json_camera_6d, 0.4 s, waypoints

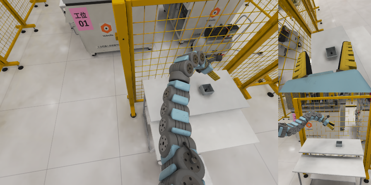R 461 -134 746, 80 17 58, 16 87 -47, 92. Camera 1577, 0 -48 -88
{"arm": {"position": [0.461, -0.134, 0.746], "rotation": [0.582, -0.470, -0.663, 0.160, 0.866, -0.473], "gripper": 0.092}}

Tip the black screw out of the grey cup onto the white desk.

{"arm": {"position": [0.461, -0.087, 0.831], "rotation": [0.582, -0.470, -0.663, 0.160, 0.866, -0.473], "gripper": 0.092}}
